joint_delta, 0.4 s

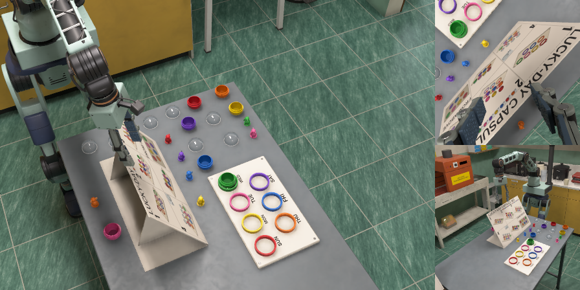R joints -7 49 -11 45 18 81 -57, 703 77 1121, 10 17 -98, 82 -57 -1, 67. Torso joints 398. Base. Camera 1539 -91 2160, -56 27 -78, 44 90 0

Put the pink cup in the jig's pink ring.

R588549522481484501334500 B500500500
